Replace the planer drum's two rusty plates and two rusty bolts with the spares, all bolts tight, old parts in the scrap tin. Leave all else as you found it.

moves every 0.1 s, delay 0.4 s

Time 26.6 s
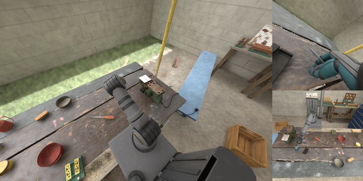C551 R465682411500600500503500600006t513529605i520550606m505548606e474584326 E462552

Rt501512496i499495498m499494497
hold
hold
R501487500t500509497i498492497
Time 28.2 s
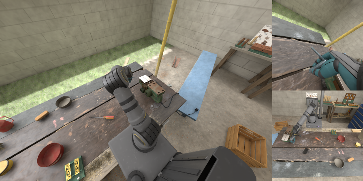C551 R486655407496600491532509594000t513534604i520550606m505543604e479567318 E462552

R580485481491535507500
R566495484493529506500
R549502488495521504500
R529505493497512502500
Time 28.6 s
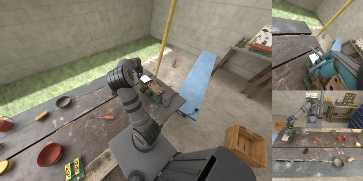C551 R509641401487598485559520578000t513534604i520550606m505543604e486561315 E462552

hold
hold
R502500499500501500500
R500500500
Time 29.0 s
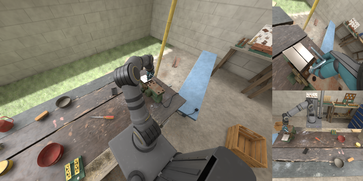C551 R528639397476596484578529556000t513534604i520550606m505543604e491561318 E462552

hold
hold
hold
hold
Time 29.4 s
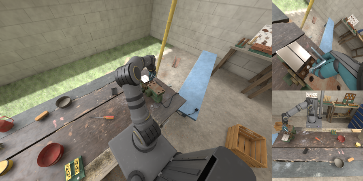C551 R530640396476596484580529553000t513534604i520550606m505543604e492561320 E462552

Rt501508497i498490496m500502501
hold
hold
hold
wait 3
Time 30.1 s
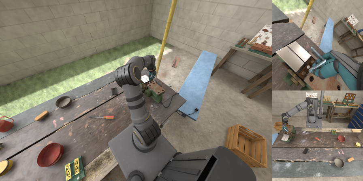C551 R530640396476596484580529553000t513534604i521550606m505543604e492561320 E462552

R490493502501498499500
R478488505503495497500
R457490510505490493500
R438496514508486490500
R423503517510483488500
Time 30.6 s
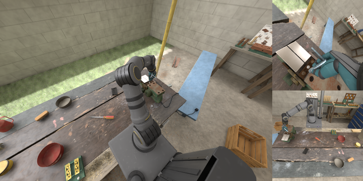C551 R530640396476596484580529553000t513534604i521550606m505543604e492561320 E462552

R415508518512481488500
R414515518512481488500
R416525517513482489500
R424540516512484490500
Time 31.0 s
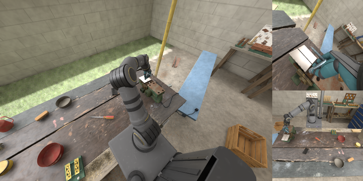C551 R518637399484598487576521562000t512534604i521550606m505543604e488561316 E462552

R432554514511486492500
R440565512510488493500t503507498
R444569512510489495500
R450568510509490495500
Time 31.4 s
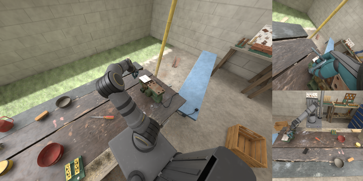C551 R493642405498600498564503577000t512534604i521550606m505543604e475565311 E462552

R456564509508491496500
R469555506506494497500
R481545504
R491530502
